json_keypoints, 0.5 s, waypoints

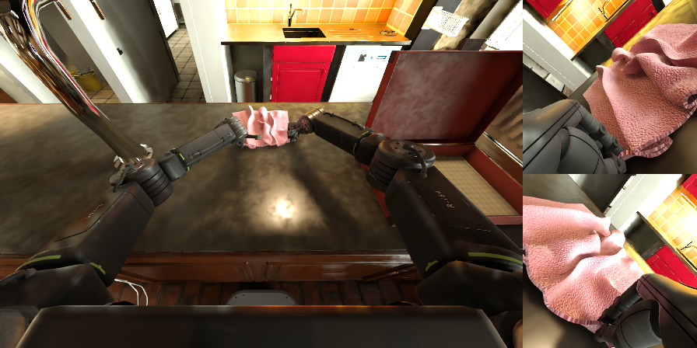R 731 -131 19, 7 3 -100, 96 29 8, 0, tips 13 33 105, 18 43 106, 3 40 104, -10 38 102, -23 40 92. L 705 84 19, 14 1 -99, -99 -8 -14, 0, tips 13 -27 103, 18 -40 105, 3 -39 105, -10 -38 102, -23 -40 92. Base. Head 0 52. Camera 131 -1 535, 61 0 -79, 0 -100 0
{"right": {"points": [722.5, -134.6, 138.9, 721.7, -134.2, 18.5, 740.8, -128.5, 20.0], "thumb": [13.4, 33.2, 104.7], "index": [18.0, 42.9, 105.7], "middle": [2.6, 40.3, 104.4], "ring": [-10.3, 37.9, 102.0], "little": [-23.3, 39.7, 92.2]}, "left": {"points": [688.9, 82.5, 137.8, 695.3, 83.2, 17.5, 715.0, 84.9, 20.2], "thumb": [12.6, -27.2, 103.2], "index": [18.0, -39.6, 104.7], "middle": [3.2, -38.5, 105.5], "ring": [-10.3, -37.8, 102.3], "little": [-22.8, -39.5, 92.2]}, "base": [0.0, 0.0, 0.000], "head": [0.001, 0.906]}

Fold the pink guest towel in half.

{"right": {"points": [693.5, -150.4, 189.0, 698.1, -149.0, 68.7, 717.6, -145.6, 71.1], "thumb": [19.6, 74.9, 74.6], "index": [15.0, 16.9, 91.0], "middle": [4.3, 29.2, 97.4], "ring": [-10.3, 38.2, 101.6], "little": [-23.6, 40.5, 92.1]}, "left": {"points": [673.8, 99.8, 188.3, 681.3, 100.1, 68.1, 701.1, 101.0, 71.0], "thumb": [18.5, -66.7, 79.1], "index": [13.6, -15.4, 89.6], "middle": [5.3, -25.6, 97.3], "ring": [-10.3, -38.5, 102.3], "little": [-22.7, -39.5, 92.2]}, "base": [0.1, 0.1, 0.000]}
